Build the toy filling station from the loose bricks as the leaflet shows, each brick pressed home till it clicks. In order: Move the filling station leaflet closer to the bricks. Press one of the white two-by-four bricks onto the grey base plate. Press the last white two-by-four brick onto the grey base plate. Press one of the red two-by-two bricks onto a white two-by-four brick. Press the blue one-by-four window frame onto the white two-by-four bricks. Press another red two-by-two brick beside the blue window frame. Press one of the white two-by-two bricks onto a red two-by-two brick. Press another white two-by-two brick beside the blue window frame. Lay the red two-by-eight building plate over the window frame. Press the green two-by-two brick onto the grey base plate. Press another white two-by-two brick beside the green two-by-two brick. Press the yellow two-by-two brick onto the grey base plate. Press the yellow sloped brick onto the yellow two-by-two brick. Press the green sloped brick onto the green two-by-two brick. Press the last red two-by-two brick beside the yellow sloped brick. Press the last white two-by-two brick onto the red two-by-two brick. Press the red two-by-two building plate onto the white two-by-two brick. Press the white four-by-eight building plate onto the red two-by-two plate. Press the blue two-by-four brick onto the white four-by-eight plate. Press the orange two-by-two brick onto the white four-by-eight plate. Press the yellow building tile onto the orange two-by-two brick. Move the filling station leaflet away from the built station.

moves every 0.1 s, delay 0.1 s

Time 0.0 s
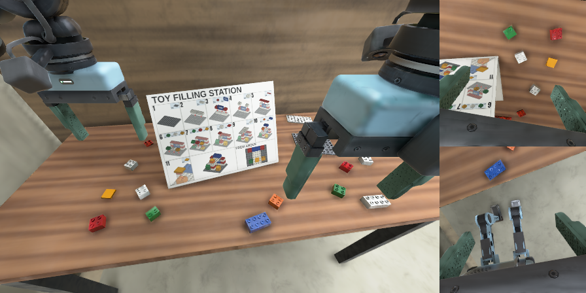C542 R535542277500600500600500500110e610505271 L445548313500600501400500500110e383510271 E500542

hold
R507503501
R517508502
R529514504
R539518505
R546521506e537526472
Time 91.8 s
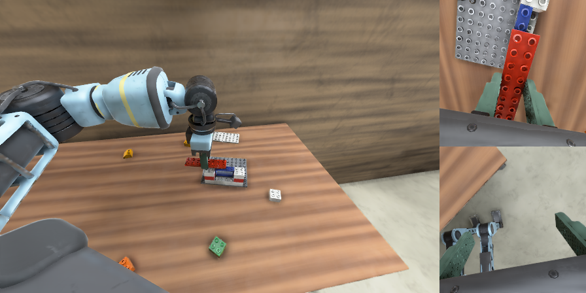C542 R600566248501600500593499464110e634536185 L490591333500600500491500400030e412538319 E521542

L532506496501502500500
L516504498e516500502
L505502499e503496500
L500500500e500499500
Le500500500
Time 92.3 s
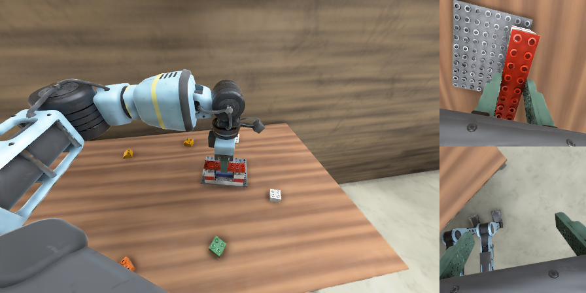C542 R600566248501600500593500464110e634536185 L502593331500600500489500401030e426538321 E521542

hold
hold
L500504501499499499500
L500507501499499498500
L500507501
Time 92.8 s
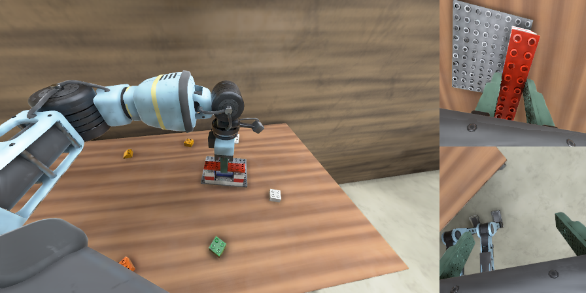C542 R600566248501600500593500464110e634536185 L502594331500600499490500401030e426538321 E521542

L500505500
L500503500
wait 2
L500500499
L500499499
L500500499
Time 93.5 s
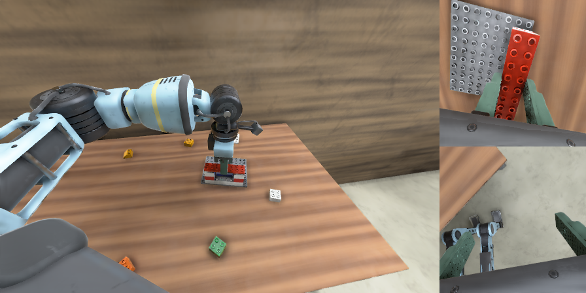C542 R600566248501600500593500464110e634536185 L502595331501600499490500401030e425540321 E521542

L500501500
L500502500
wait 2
L500506500
L499511500499500501500
L499514500
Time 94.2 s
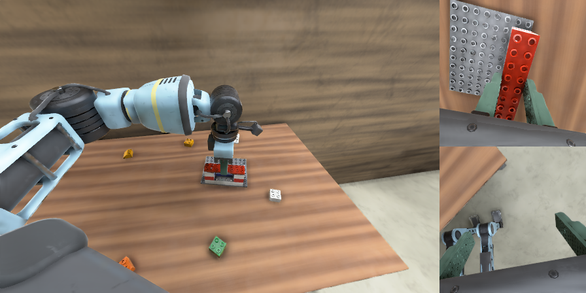C542 R600566248501600500593500464110e634536185 L502595331501600500490500401030e425540321 E521542

L498518500498500501500
L498522500
L498526500498500502500
L498526500
hold
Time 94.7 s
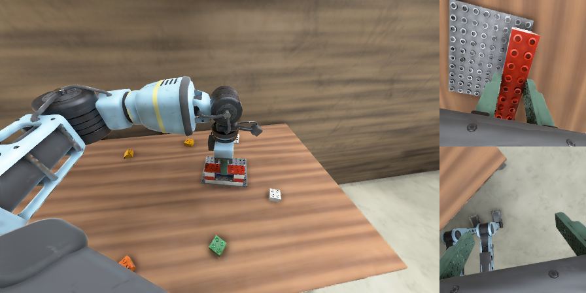C542 R600566248501600500593500464110e634536186 L502596332501600499490499401031e426541322 E521542

hold
hold
L499511500499500500500
L500502500500500500510
L500500500
hold
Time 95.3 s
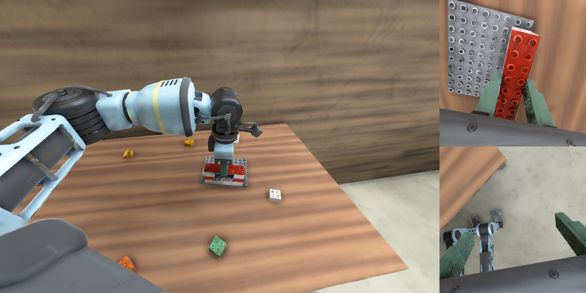C542 R600566248500600500593500464110e634536185 L502596331501600499490499401032e426541321 E521542

L500499500
L500498500
L500492500
L500487500501500501500
L500489500
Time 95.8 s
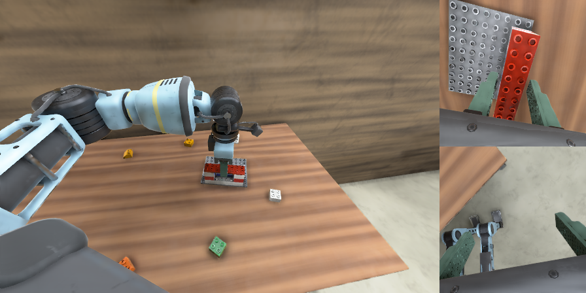C542 R600565248501600500593500464110e634536185 L502595331501600499490499401040e426540321 E521542

L501495499
L500499500
hold
L500500500500500500460
hold
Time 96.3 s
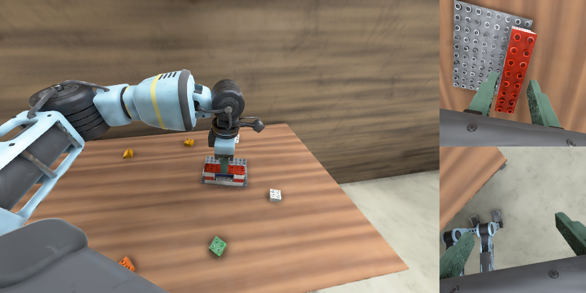C542 R600566248501600500593500464110e634536185 L502592331500600500490500401040e426538321 E521542

hold
hold
hold
hold
L500502500
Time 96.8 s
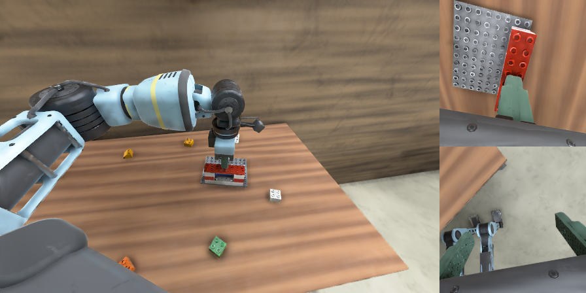C542 R600566248501600500593500464110e634536185 L502592331500600500490500401000e426538321 E521542

L499508500
L499513500499500501500
L499513500
L499517500
L498521500498500502500
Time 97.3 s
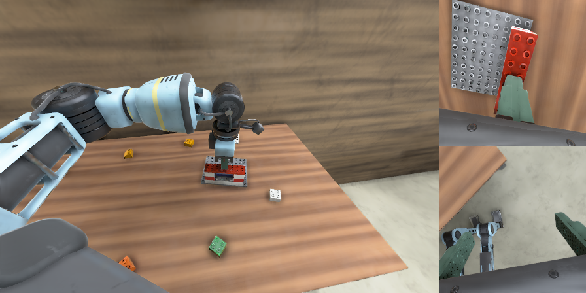C542 R600566248501600500593500464110e634536185 L502594332500600501490501401000e426540322 E521542

L498524500
L498524500
hold
hold
L499510500499500501500
L500498500500500500500e500496500
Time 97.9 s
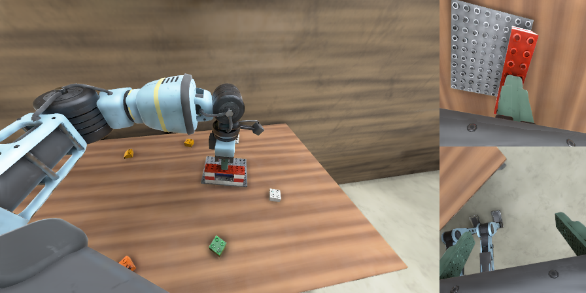C542 R600566248501600500593500464110e634536186 L502594332500600500490500401000e427540322 E521542

L500496500e500495500
Le501497500
L500498499
hold
L500499500
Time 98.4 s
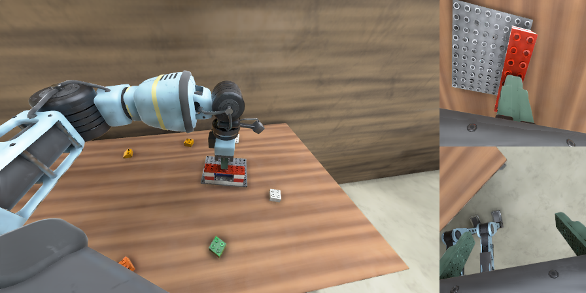C542 R600565248501600500593500464110e634536185 L502593331500600500490500401000e426538321 E521542

L500494497
L499489492500500500540
L498494477500505500540
L496502462500510500540
L495508453500513500534
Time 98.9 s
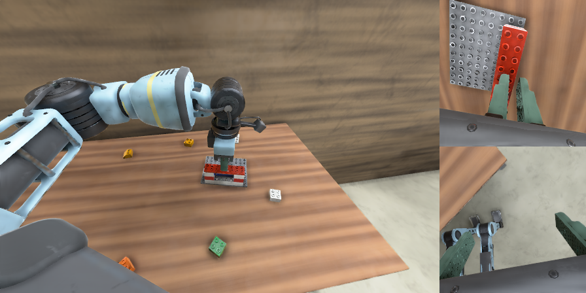C542 R600565248501600500593500464110e634536185 L502590326500600500487500401019e425537321 E521542

L495510449500515500500e498503500
L495511448500515500500e504501500
L495511449499515500500
L495513449499515501500
L495515451500515501500
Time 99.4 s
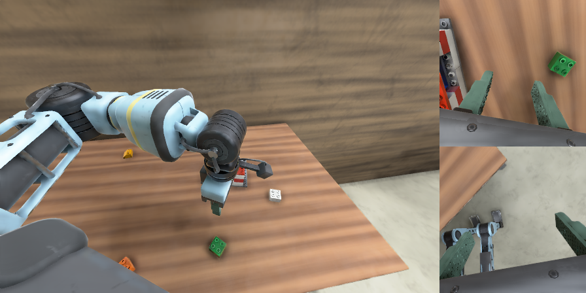C542 R600565248501600500593500464110e634536185 L499595300500600501462501408053e425539321 E521542

L496516461500512500500
L497516473499509500500
L499510487
hold
hold
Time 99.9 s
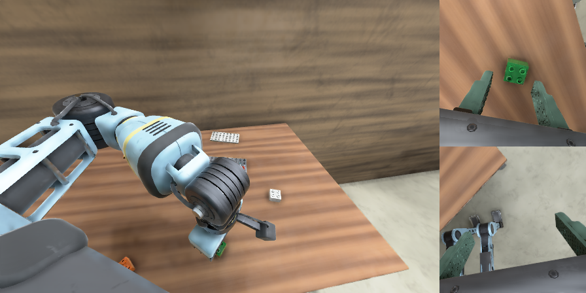C542 R600565248501600500593500464110e634536185 L497602282500600500444500417053e432544321 E521542

hold
L500508500500501500491
L500516499
L499519498e501508500
L500517498
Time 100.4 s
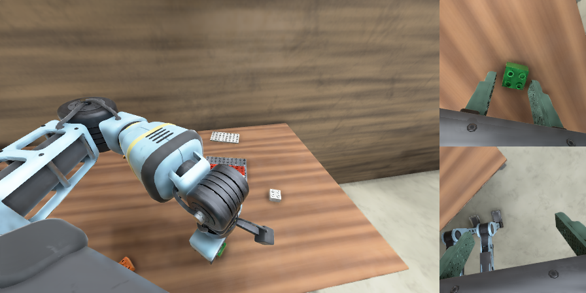C542 R600565248501600500593500464110e634536185 L497607281500600500444500417044e432546321 E521542

L500510499
hold
hold
L500500500500500500460
L500500500500500500460
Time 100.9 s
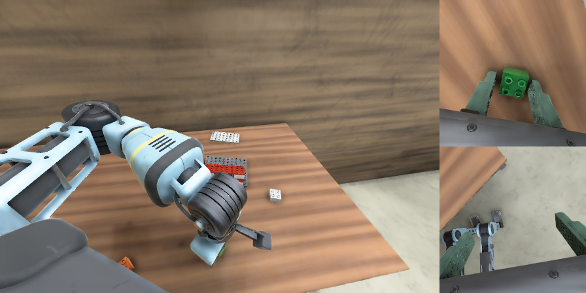C542 R600565248501600500593500464110e634536185 L497610281500600500444500417041e432548321 E521542

L500500500500500500466
hold
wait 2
L500487500
L501472502500498500500
L503459509500495500500
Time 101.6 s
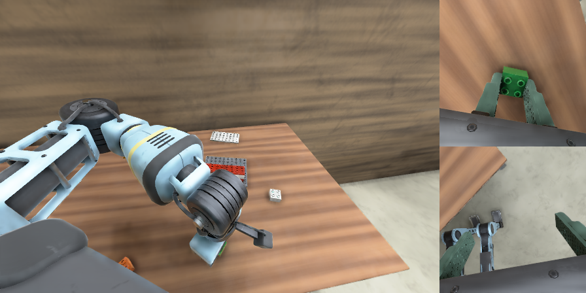C542 R600565248501600500593500464110e634536185 L497606281500600500444500417030e432547321 E521542

L505454517500493500500
L508460530500492500500e491476499
L511472542500491500500e493482498
L514485550500491500500
L514495553500492500500
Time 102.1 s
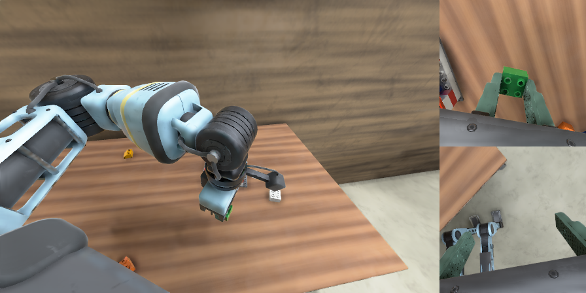C542 R600566248501600500593500464110e634536185 L501588296500600500457500410030e429536321 E521542

L514500554500492500500
L515500554500491500500
L516500554501491500500
L516501554501492500500
L515505553501492499500
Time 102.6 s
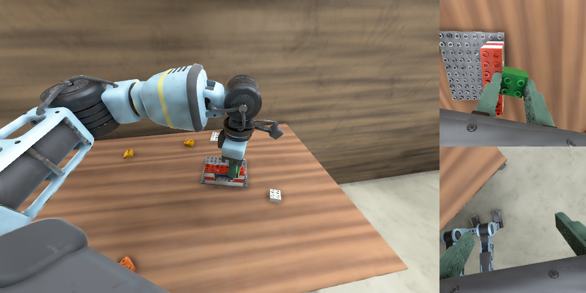C542 R600566248501600500593499464110e634536185 L509587325499600499471499404030e432536321 E521542

L514512552501491499500e523502500
L513525546501491500500
L511535536501492500500
L507538521501494500500
L503532510501495500500
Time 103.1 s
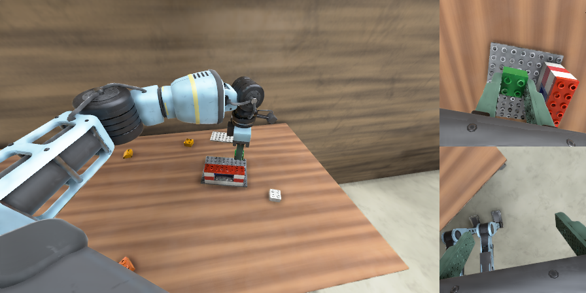C542 R600565248501600500593500464110e634536185 L515598349499600499487499401030e444540321 E521542

L501520503
hold
hold
hold
L500505500500500499500
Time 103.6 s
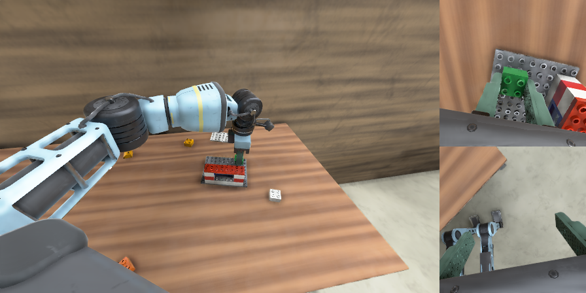C542 R600565248501600500593500464110e634536185 L516605350499600500490500401030e446545321 E521542

L500509500501500499500
L499509500
L500506500
hold
hold
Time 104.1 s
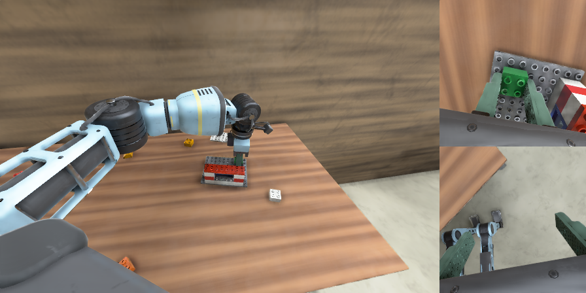C542 R600565248501600500593500464110e634536185 L516608350500600501490501401030e445546321 E521542

L500506500
L500510499499500500500
L499513499
L499515499499500501500
hold
L499513499
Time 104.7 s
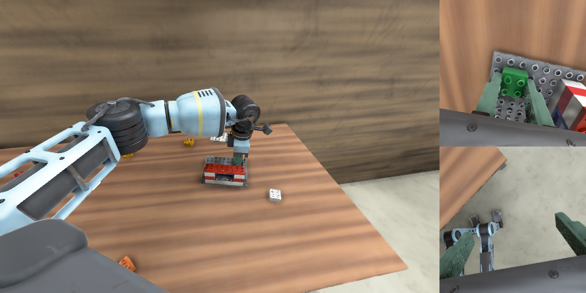C542 R600566248501600500593500464110e634536185 L516609350500600501490501401030e446547321 E521542

hold
hold
L500507499
L500501500500500499511
L500500500
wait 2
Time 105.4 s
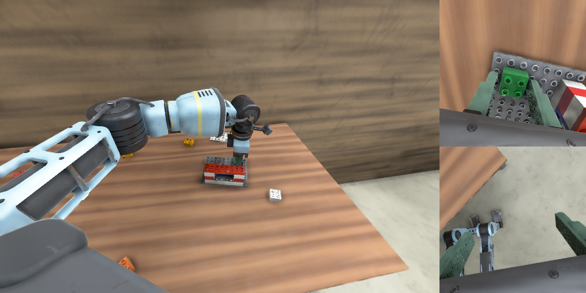C542 R600565248500600500593500464110e634536185 L516609350500600501490501401041e445547320 E521542

hold
hold
L500488500
L501475499500501500512
L503463496
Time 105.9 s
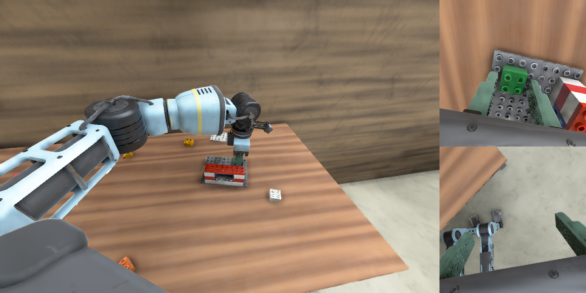C542 R600565248501600500593500464110e634536185 L516606350501600501490501401042e445546321 E521542

L506458491500502501500
L515467481
L524481470500502500500
L529494463499502500500
L532498461500502500500
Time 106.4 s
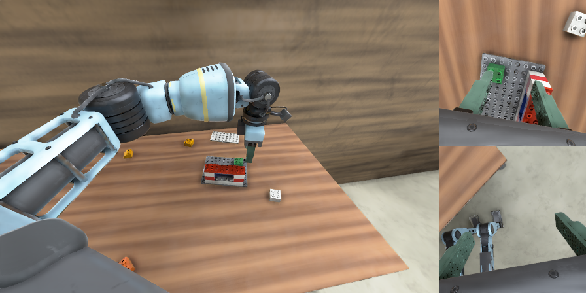C542 R600565248501600500593500464110e634536185 L523590340500600501487501401053e448538320 E521542

L533500460500502501500
L532503461500502500500
L528514465500502500500
L522525473500502500500
L513529484499502500500
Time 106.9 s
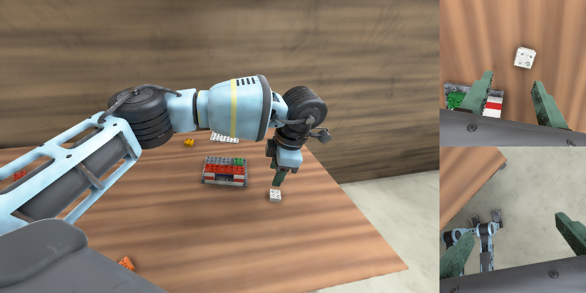C542 R600565248501600500593500464110e634536185 L540594320500600501483501402053e462539316 E521542

L505526494
L501516499
hold
L500500500
hold
L500502500500500500491
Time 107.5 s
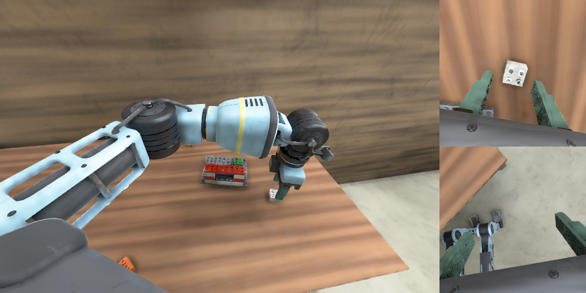C542 R600565248501600500593500464110e634536185 L542602317500600500481500402053e466544315 E521542

L499508500
L499515499500501500500
L499518499
L500517498
L500510499
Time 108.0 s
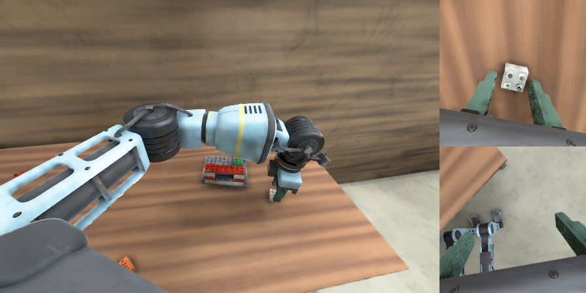C542 R600565248501600500593500464110e634536185 L542608317500600500481500402044e466547315 E521542

hold
hold
L500500500500500500460
L500500500500500500460
L500500500500500500460
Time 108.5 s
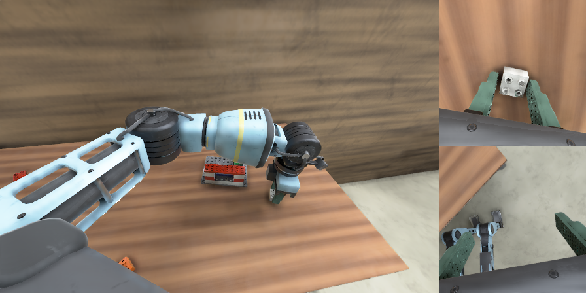C542 R600565248501600500593500464110e634536185 L542610317500600500481500402032e466548315 E521542

hold
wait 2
L500489500e500490501
L499476501
L495463504500499500500
L489457509
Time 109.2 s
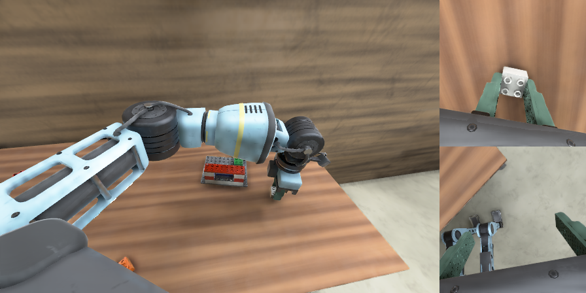C542 R600565248500600500593500464110e634536185 L542605317500600500481500402030e465544315 E521542

L481459517500498500500
L473469524
L467481531500498500500
L464491534500498500500
L463498534500498500500
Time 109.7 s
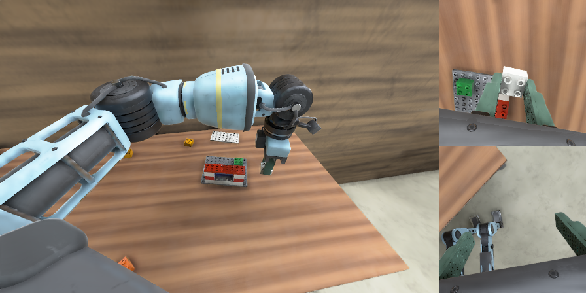C542 R600565248500600500593500464110e634536185 L530587327500600500484500401030e454535319 E521542

L462501534500498501500
L463507534500498501500
L465515533500498500500
L470527528500498500500
L477535522500498500500
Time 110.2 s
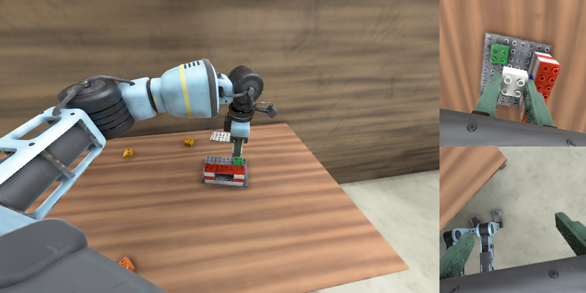C542 R600565248500600500593500464110e634536185 L511590345500600500487500401030e438538321 E521542

L487535512
L495528505500499500500
L499516501
hold
L500500500
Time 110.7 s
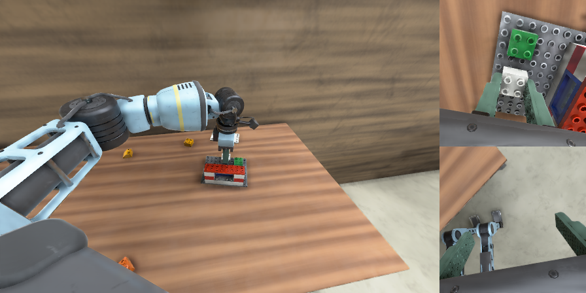C542 R600565248501600500593500464110e634536185 L504605351500600500489500401030e434545321 E521542

hold
L500501500
L500504500501500500500
L500507499501499499500
L500507499
L500506500500500500500
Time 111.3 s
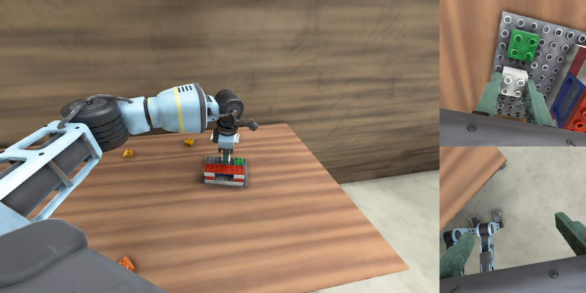C542 R600565248501600500593500464110e634536185 L504606351500600501490501401030e433546321 E521542

L500503500
hold
hold
L500505500e501499500
L499509500499500500500
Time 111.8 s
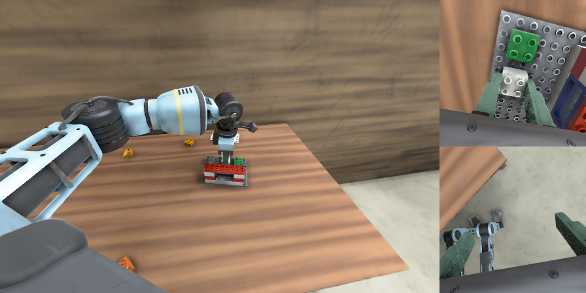C542 R600565248501600500593500464110e634536185 L504608351500600501490501401030e433547321 E521542

L499513500
L499515499499500501500
L499513499
hold
hold
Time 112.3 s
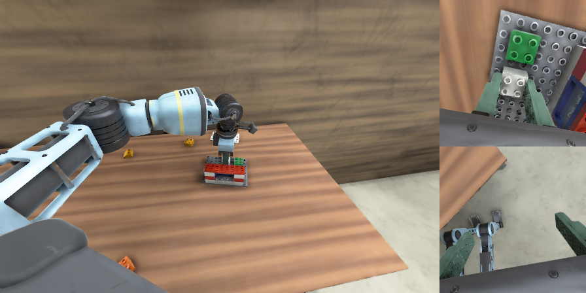C542 R600566248501600500593500464110e634536185 L504609352500600501490501401030e434547322 E521542

L499507500
L500502500500500500511
L500500500
hold
hold
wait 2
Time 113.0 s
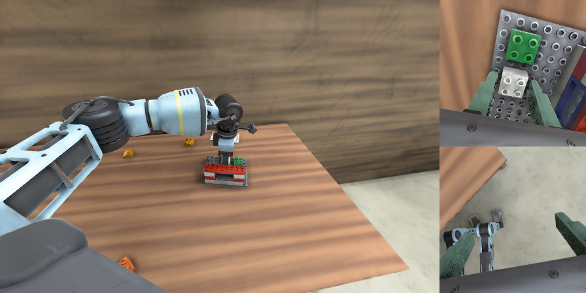C542 R600565248501600500593500464110e634536185 L504609351500600501490501401041e434547321 E521542

L499492501
L495484503500500500512
L483482513500502500500
L470486522500504500500
L462491529500505500500
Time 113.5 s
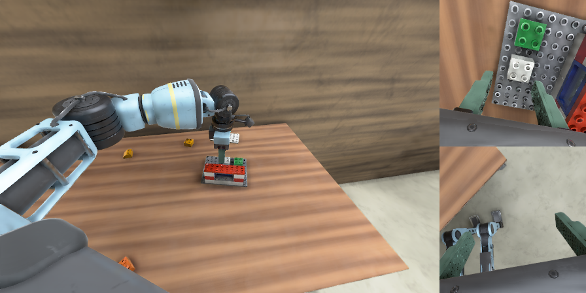C542 R600565248500600500593500464110e634536185 L499603355500600501488501401053e431544322 E521542

L459495532500505500500
L458498532500505500500
L458498532500505500500
L458500532500506500500
L460501530500506500500
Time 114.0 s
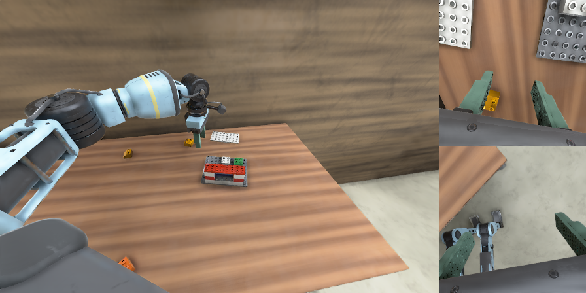C542 R600565248501600500593500464110e634536185 L477600372500600501478501402053e421543320 E521542

L468504525500504500500
L477506518500503500500
L488505509
hold
hold
